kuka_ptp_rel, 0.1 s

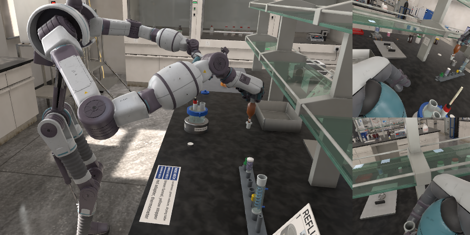R joints 48 54 -21 98 48 -62 72, 809 -411 1140, 38 52 -76, 81 -59 0, 4, tips 21 41 153, 24 76 155, 9 56 78. L joints 91 58 -92 86 144 -49 -16, 701 209 1085, -40 -65 -65, -85 53 -1, 119, tips 21 14 152, 30 -130 154, 6 -130 154. Torso joints 547. Base. Camera 364 -1474 1512, 11 92 -39, 99 -11 3

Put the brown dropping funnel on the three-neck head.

R: PTP_REL {A1 0.58, A2 -1.39, A3 -1.16, A4 2.08, A5 -2.35, A6 -1.82, A7 2.59}
R: GRIP(0.0)
L: PTP_REL {A1 0.04, A2 -0.03, A3 0.01, A4 -0.06, A5 0.00, A6 -0.04, A7 0.01}
